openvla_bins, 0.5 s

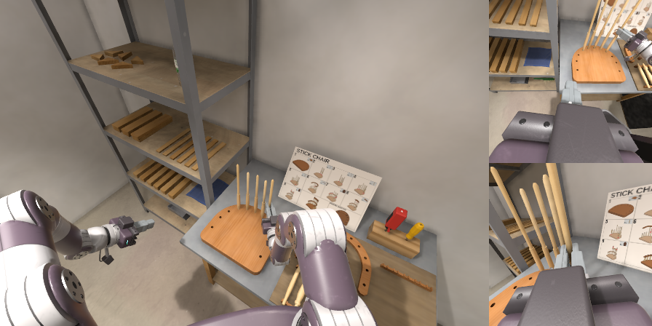R 111 192 977, -10 -69 72, 100 -7 7, 10. L -341 220 790, 53 -1 85, 75 48 -46, 0. Base. Camera 1777, 0 -73 -69

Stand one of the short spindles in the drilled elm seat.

128 128 127 127 128 128 75 128 128 128 128 128 128 1 128 128 128
